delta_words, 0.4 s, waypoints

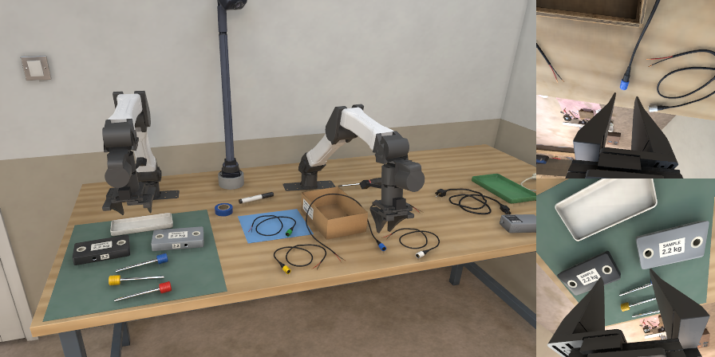R -380 572 1053, 2 100 4, 99 -2 11, 75. L 334 628 1042, 5 98 -19, 97 0 23, 31. Camera 692, 0 41 91, 100 0 0

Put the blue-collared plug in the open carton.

L right 2 down 49 near 4 tipaway 1 cw 1 open 1
